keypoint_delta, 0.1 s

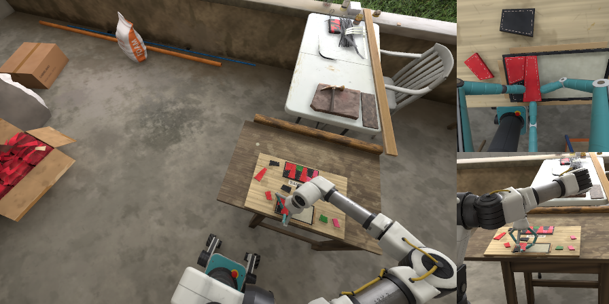R 281 1024 184, -5 100 -4, 62 0 -79, 30, tips 0 -22 167, 19 11 167, -17 11 167. Base. Camera 1024, 0 89 46, 100 1 0

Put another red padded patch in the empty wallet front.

R500500500509500489491500512t500503499i496496498m503499499 B500500500
